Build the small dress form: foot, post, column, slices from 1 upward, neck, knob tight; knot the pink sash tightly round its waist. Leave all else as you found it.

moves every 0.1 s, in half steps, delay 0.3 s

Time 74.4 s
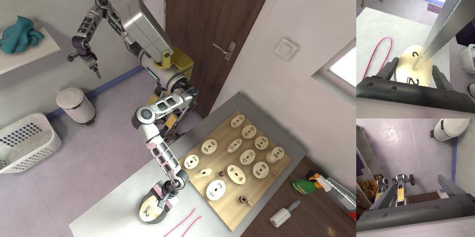C563 R384720437500600500434500575110e401659507 L487719246448571452432500573084e476664331

L506490505
L519472519
L543466538
L573476560
L596494563
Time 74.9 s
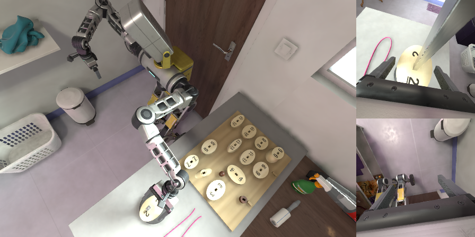C563 R384720437500600500434500575110e401659507 L488717247448571452432500573100e476663332

L610516549
L616532532e561498446
L618540520503502499500e578506436
L618542515
L618544515500502500500
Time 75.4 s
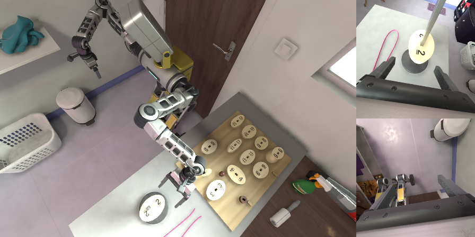C563 R384720438500600500434500575110e401659507 L511715260448570451432501573100e484658326

L618542515
L618542515
L618542515
L616542515
L603538514500502500500
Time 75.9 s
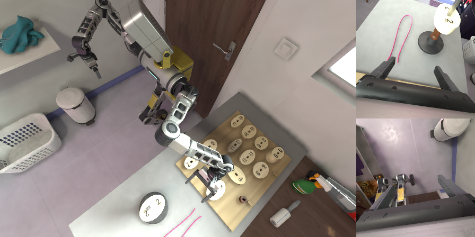C563 R384720437500600500434500575110e401659507 L543726264447571453433500574100e510665310

L579530512
L549516505
L520506501
hold
hold
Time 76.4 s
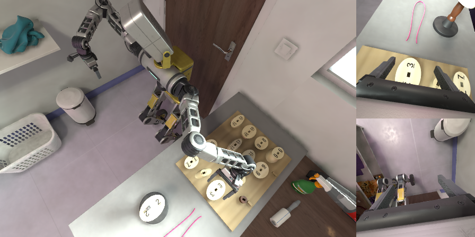C563 R384720437500600500434500575110e401659507 L568736268446570453434500575100e531672306

L500522500
L500546500
L498558499500502500500
L498556499
L500550500
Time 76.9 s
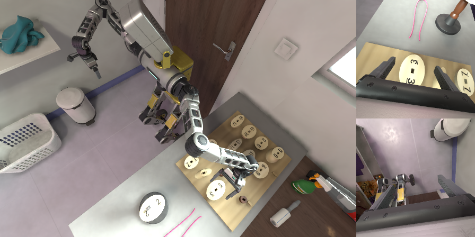C563 R384720438500600500434500575110e401659507 L570740268447570453434500575100e534675306

L500538500
L502520501
L500506500
hold
L500500500500500500460
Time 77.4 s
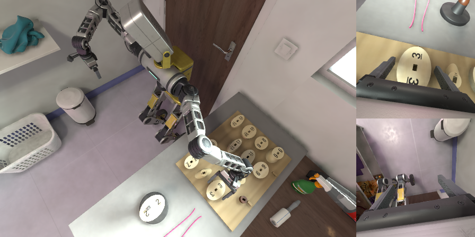C563 R384720437500600500434500575110e401659507 L570752268446570454435500576100e538679306

L500500500500500500460
L500500500500500500460
L500500500500500500490
L500500500500500500490
L500500500500500500490
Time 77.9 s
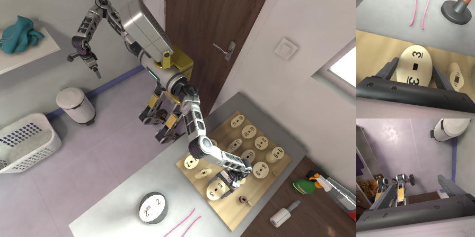C563 R384720437500600500434500575110e401659507 L570753268446570454435500576085e538679306

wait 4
L500478500
L500452500
L498422499
L492402498e474450507
L472390493e463426515
L453386487500498500500e451410525
L439388482e442414531
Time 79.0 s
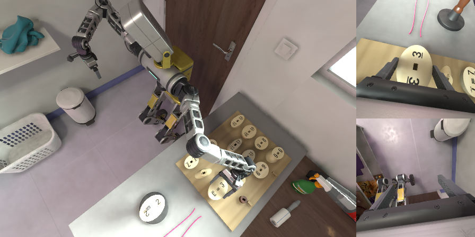C563 R384720437500600500434500575110e401659507 L570737268447571454435500576085e533672306

L435392482500498500500e440420539
L432394483502498501500e439434541
L430392482500496500500
L431394481
L431394481499498502500
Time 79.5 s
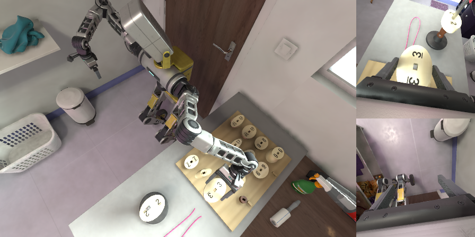C563 R384720437500600500434500575110e401659507 L556710264448571453433500574085e521654313

L431394481499498502500
L431392481500496500500
L431394481500496500500
L431394481
L431394481499498502500
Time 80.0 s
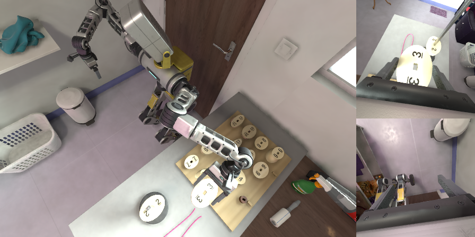C563 R384720437500600500434500575110e401659507 L537681259449571451431500572085e506642324

L429396481499496502500
L417408478
L404430473499496502500
L389468470
L385500470500498500500
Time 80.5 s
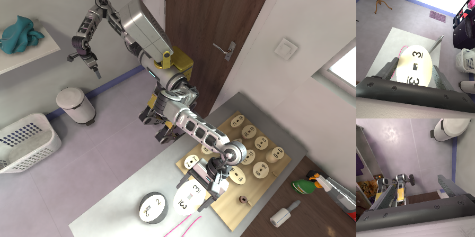C563 R384720437500600500434500575110e401659507 L518652254451571450429500570085e500636333

L404512473498498499500
L431512481
L466506492
L489502499
hold
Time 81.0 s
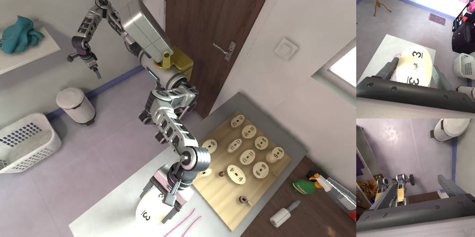C563 R384720437500600500434500575110e401659507 L490647247452571448427500568085e492639335

hold
hold
hold
L503500499
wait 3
L496508500500508500500
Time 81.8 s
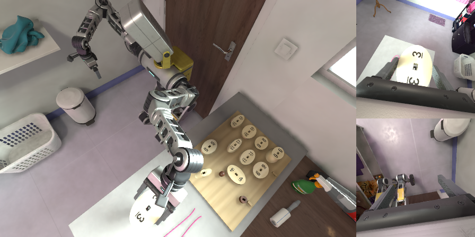C563 R384720437500600500434500575110e401660507 L488648246452571448427500568085e490640335

L491514500501514503500
L492522498501510503500
L496526500500504500500
L499526502
L499524502
L502514501
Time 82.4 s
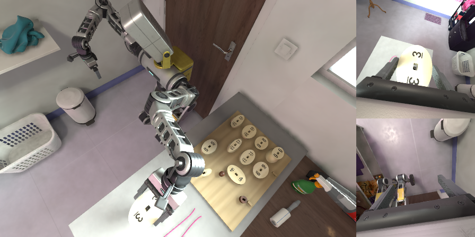C563 R384720437500600500434500575110e401660507 L487652246448570452432500573085e490642334

L500504500
L500500500
hold
L500506500
L500528500
L500556500
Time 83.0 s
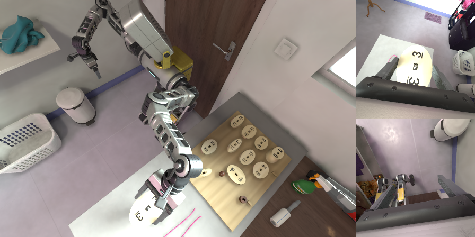C563 R384720437500600500434500575110e401659507 L487656246448570452432500573085e488643334

L498584499
L500602500
L501608498
L501608498
L500608500
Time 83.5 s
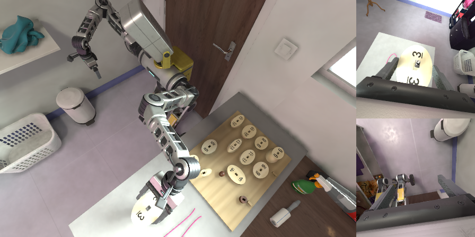C563 R384720437500600500434500575110e401659507 L487667246448570452432500573085e483647335

L500610500
L500608500
L500600500
L502578501
L502554501
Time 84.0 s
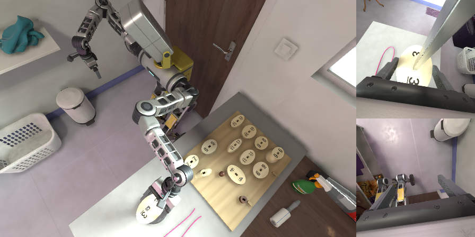C563 R384720437500600500434500575110e401659507 L487700246448570452432500573085e475661332

L500526500
L500508500
hold
hold
L500502500500500500516
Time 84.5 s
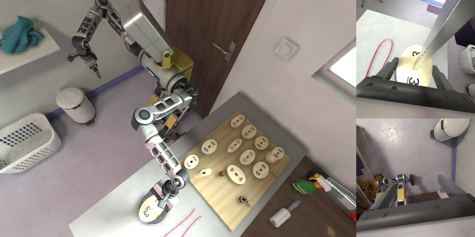C563 R384720437500600500434500575110e401659507 L487715246448570452432500573085e474667331

hold
hold
hold
L507488508
L519470519
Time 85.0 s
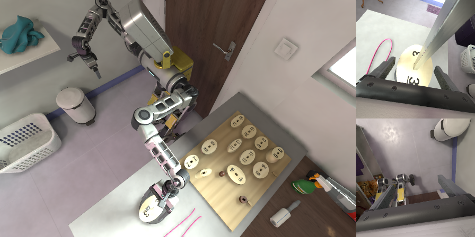C563 R384720437500600500434500575110e401660507 L487715246448570452432500573101e474668331

L545466539e504468509
L574476562502496501500e510464507
L598494568502486501500
L613512556500470500500
L622524542501456498500
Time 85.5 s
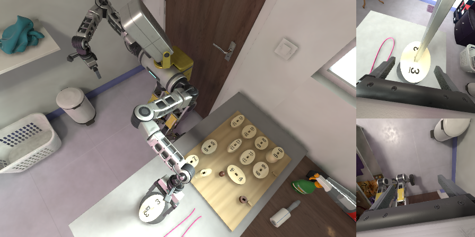C563 R384720437500600500434500575110e401659507 L496709254448570451431500572101e475662333

L628534536501448498500
L628536534500446500500
L629536533500446500500
L629536533501444498500e536512465
L628536534503444499500e542512463
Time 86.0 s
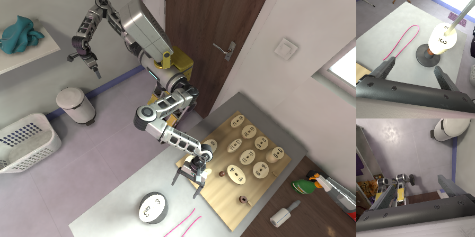C563 R384720437500600500434500575110e401659507 L526715265468570436411500545101e478662330

L629536537500446500500e548516459
L629536537500446500500e552522459
L629536537501444498500e555520463
L628534539501444498500
L628534541500446500500
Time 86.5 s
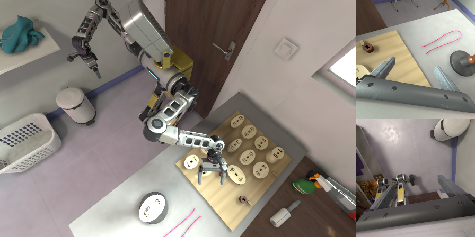C563 R384720437500600500434500575110e401659507 L561724275503570429400500495101e488665320

L628534541500446500500
L611532537500452500500e557520476
L585524528501462498500e550514485
L553514516501476498500
L521506506
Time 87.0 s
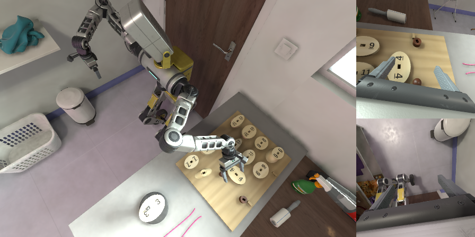C563 R384720437500600500434500575110e401659507 L595734285537571440415499447101e505672310

L504502502500498500500
hold
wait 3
L498498499
hold
hold
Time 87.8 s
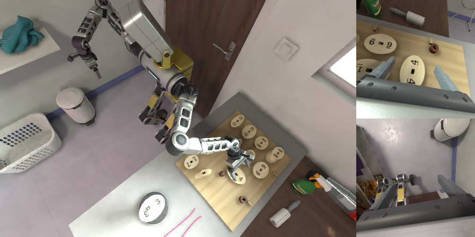C563 R384720437500600500434500575110e401659507 L605737289546571446424500435101e512674307

hold
L500524500
L500546500
L501556498
L499558497
L500550500e513524496
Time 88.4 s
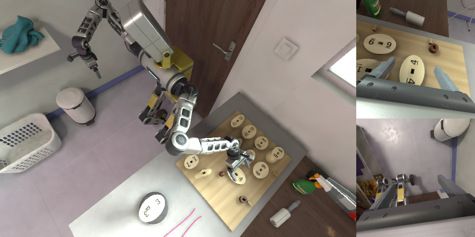C563 R384720438500600500434500575110e401659507 L605738289546571446424500435101e512675307

L499538502e513518497
L499520502e505508498
hold
L500500500
L500500500500500500460
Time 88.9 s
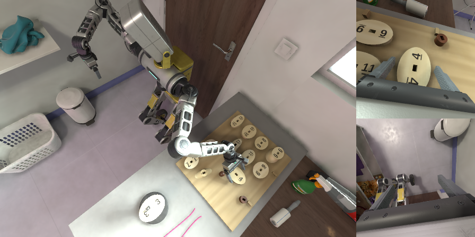C563 R384720437500600500434500575110e401659507 L605752288546571446424500435101e515682306

L500500500500500500460
L500500500500500500460
L500500500500500500490
L500500500500500500490
L500500500500500500490
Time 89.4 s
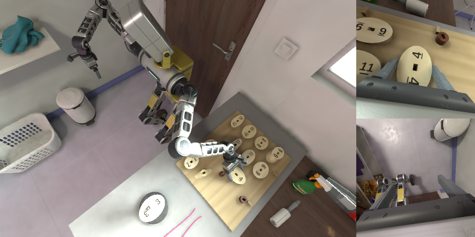C563 R384720437500600500434500575110e401659507 L605753288546571446424500435084e515683306

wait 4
L500480500
L500454500
L498426499
L493408496500502500500e476444512
L469398486500512500500
L443398475500524500500
L424406468500532500500
